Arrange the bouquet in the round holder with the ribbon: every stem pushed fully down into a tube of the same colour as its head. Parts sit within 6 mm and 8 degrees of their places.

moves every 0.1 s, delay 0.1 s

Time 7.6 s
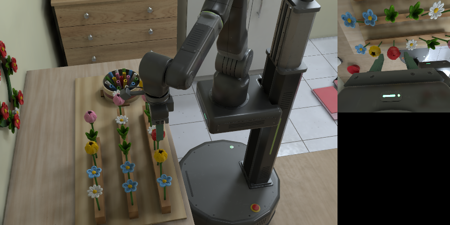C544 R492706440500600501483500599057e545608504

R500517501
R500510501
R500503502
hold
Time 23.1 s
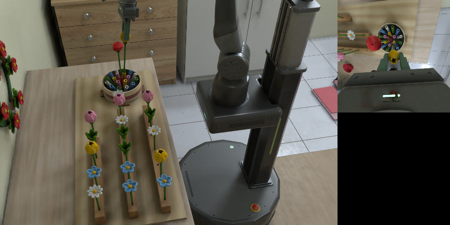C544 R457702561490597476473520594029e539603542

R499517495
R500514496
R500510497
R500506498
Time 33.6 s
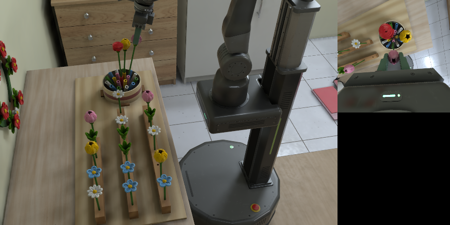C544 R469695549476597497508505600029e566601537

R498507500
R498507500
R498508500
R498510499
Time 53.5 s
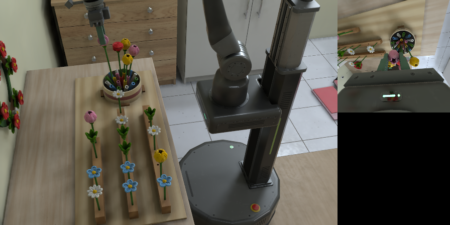C544 R438690545513598485492516598029e519610537

R503507543497500498500
R509509530499500499500
R509509516
R506506506
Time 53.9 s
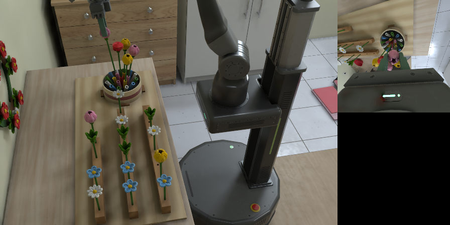C544 R439694559516597482493520598029e516611543

hold
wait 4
R502499499
hold
hold
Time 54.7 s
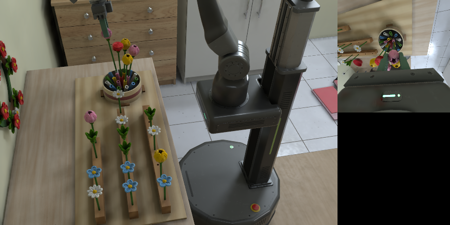C544 R440695559516597482492519598029e516611543

hold
R502501499
R503503499
R503505499
R502506498
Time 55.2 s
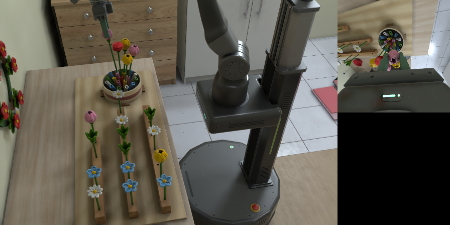C544 R441696559516597482492519598029e516611543

R502508498
R503510497
R503513497
R504516496
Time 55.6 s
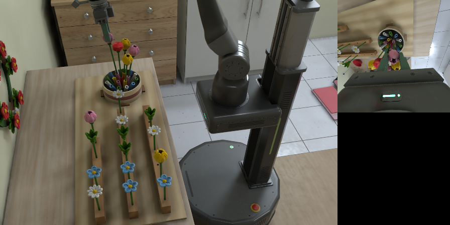C544 R441700558515597482492519598029e515612543

R504518496
R504517496
R503514497
R503510498
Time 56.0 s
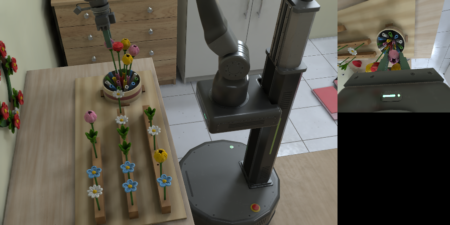C544 R442707557515597482492519598029e514612542

R502506498
hold
hold
R501499500
hold
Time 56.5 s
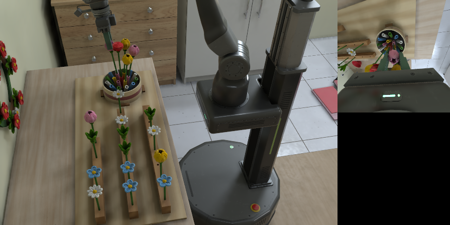C544 R442707557516597482492519598029e514612542

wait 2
R501499499500500501515
hold
R501499500500500500500
hold
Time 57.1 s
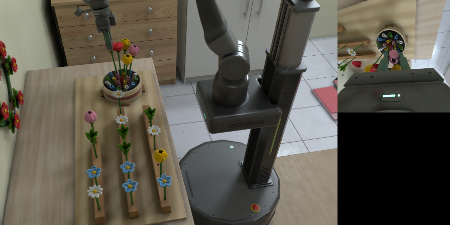C544 R442707557515597482492519598031e514612542

hold
hold
R501496500
R500488501
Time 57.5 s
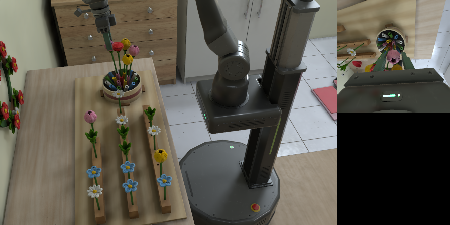C544 R442707557515597482492519598044e514612542

R499480503500500499500
R498476504
R498475501500500500507
R501475491
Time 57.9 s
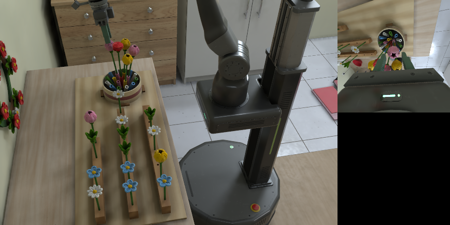C544 R441698558516597482493519598044e516611543

R505476477
R509478462
R513482453
R517487448
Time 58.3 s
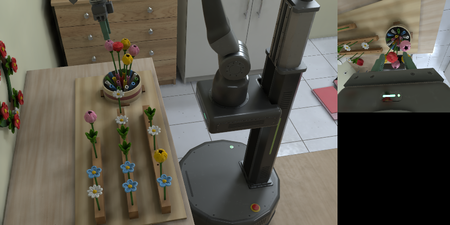C544 R444689544516597482492519598051e523608538

R519491447
R520495448
R521499448
R521501448
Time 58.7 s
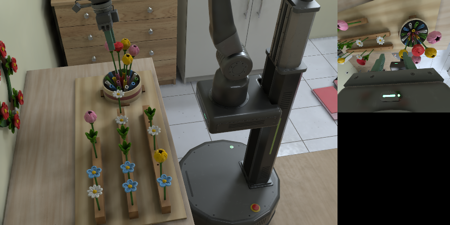C544 R452687521516597483492519598051e533605532

R521502448
R522505449
R522506450
R522507450
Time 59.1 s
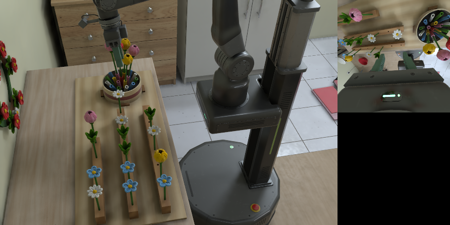C544 R461689499516597483492519598051e539604528

R522508450500499501500
R523508450500498502500
R522508450501498502500
R522510451501497502500
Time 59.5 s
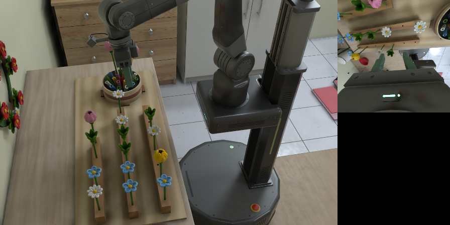C544 R471692477514598484490517598051e542604523

R522511451501496502500
R522510452502496502500
R522509452502496503500
R522509452502495504500
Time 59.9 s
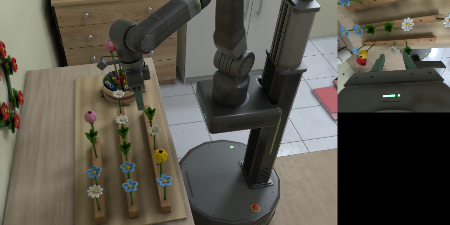C544 R480697456511599489484513598051e542605515

R522510452503495504500
R521510451503494504500
R520509453503494504500
R519507457504493504500
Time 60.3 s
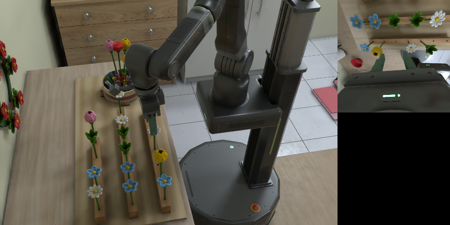C544 R489701435506600495475507597051e542608503

R515507464504493504500
R510508476503494504500
R505506488501496503500
R502502496500498502500
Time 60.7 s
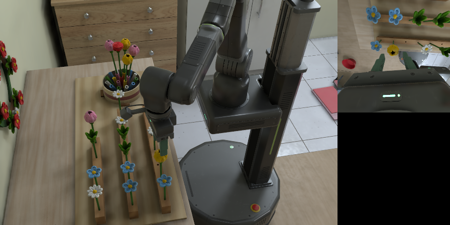C544 R494705423500600500466500594051e543612494

hold
hold
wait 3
R499500503
hold
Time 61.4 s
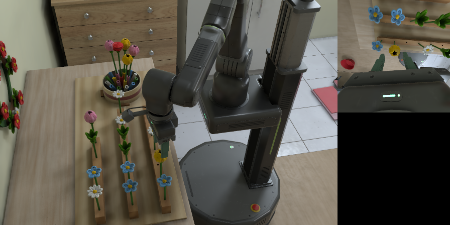C544 R494705423500600500466500594051e543612494

hold
hold
R501506501
R501513501
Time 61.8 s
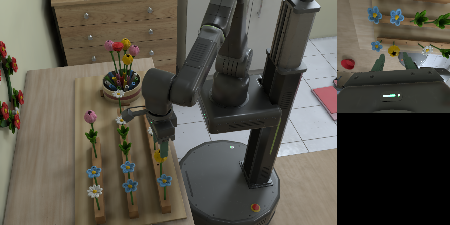C544 R494705423500600500466500594051e543612494

R500518501
R500520501
R500517501
R501511502
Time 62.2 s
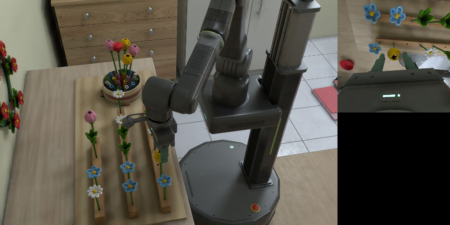C544 R494713423500600500466500594051e542613491

R501505502
hold
hold
R500500501500500500476
hold
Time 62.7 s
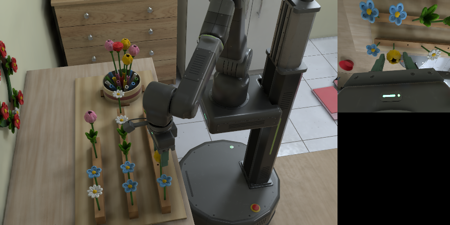C544 R494715423500600500466500594051e541614490

hold
hold
hold
hold
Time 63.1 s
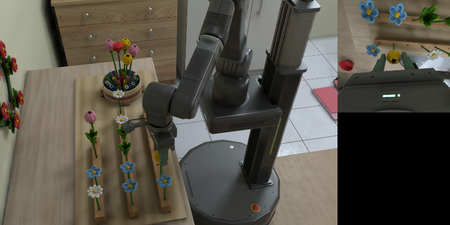C544 R494716423500600500466500594036e541614490

hold
hold
hold
R501488501500500500497
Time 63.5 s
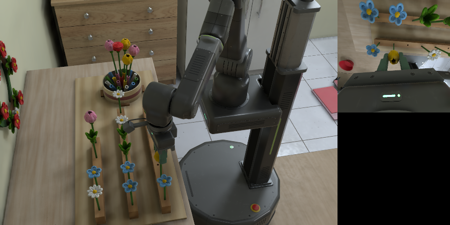C544 R494716423500600500466500594029e541614490

R501476501
R500470501
R500470502
R497472506
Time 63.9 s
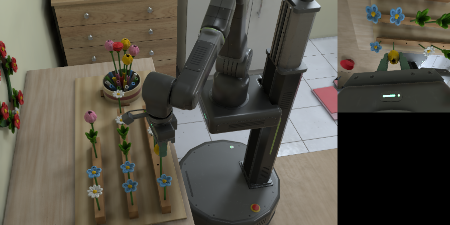C544 R494704423500600500466500594029e543612494

R493474512
R487471522
R482467531
R479465538
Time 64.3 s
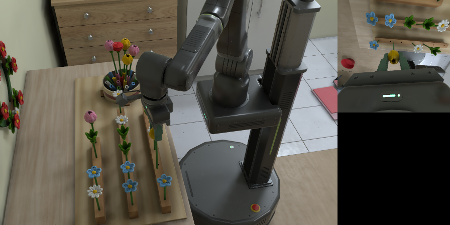C544 R488692432500600500466500594029e544608502

R478468540
R478472542
R477475544
R477478546
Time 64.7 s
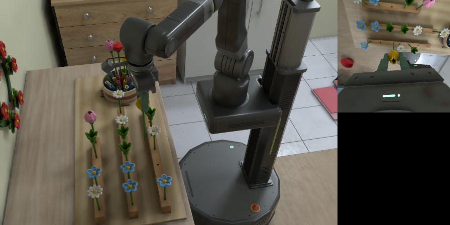C544 R479680449500600500466500594029e544605513

R476482547
R476486548
R476488549
R477491550
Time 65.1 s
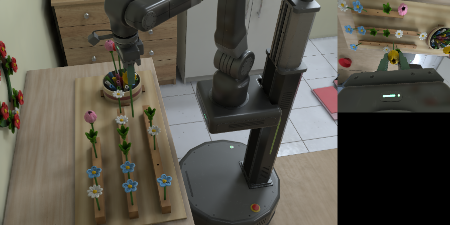C544 R468673470500600500466500594029e545604521

R477494550
R477498550
R476501550501500499500
R477504550501500497500
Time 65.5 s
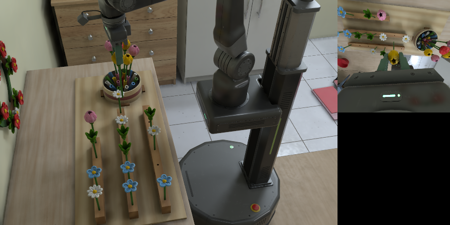C544 R458672491501600500466501594029e543603525

R478507549501500495500
R479510549502500494500
R479513549502500493500
R480515548502500492500
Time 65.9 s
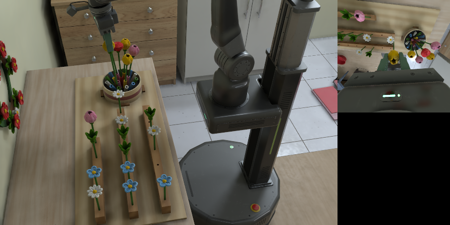C544 R448676512510599501466502594029e533605527

R480518547502500491500
R481521546502500492500
R481523544502500493500
R483524540
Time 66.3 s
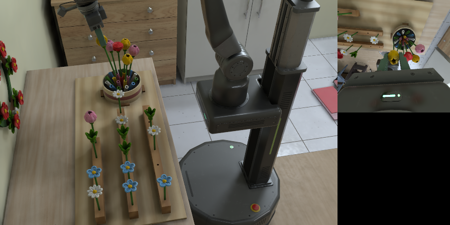C544 R439685532522597503466504594029e517611529

R486524534
R491520523
R496516513501500500500
R499509505
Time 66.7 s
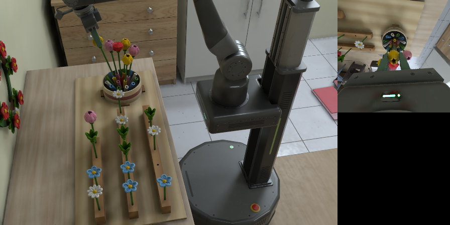C544 R434694543523597504466504594029e510614532

hold
hold
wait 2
R502499499
R502499498
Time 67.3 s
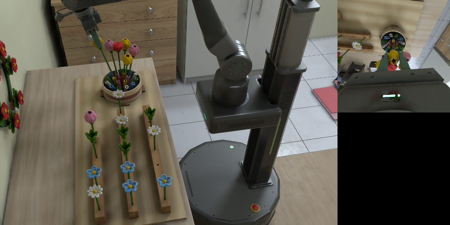C544 R434695543523597504466504594029e510614532

hold
hold
hold
R501502500
R502505500
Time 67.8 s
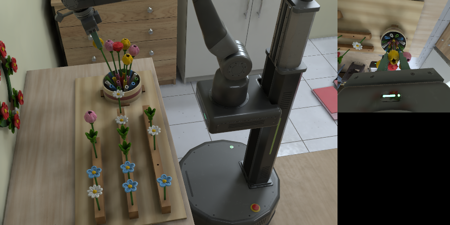C544 R434695543523597504466504594029e510614532

R502506500
R503506501
R503508501
R504510500
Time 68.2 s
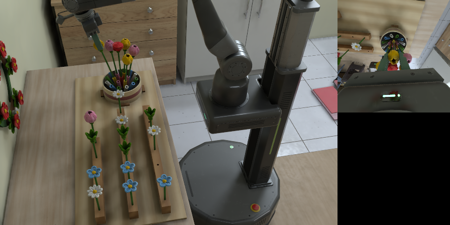C544 R435698543523597504466504594029e510615532

R504513500
R505515501
R505516501
R505515501
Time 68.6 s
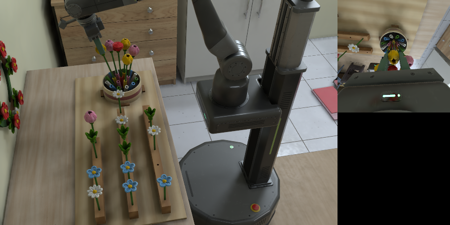C544 R436704543523597504466504594029e509615532

R505513501
R504510500
hold
hold
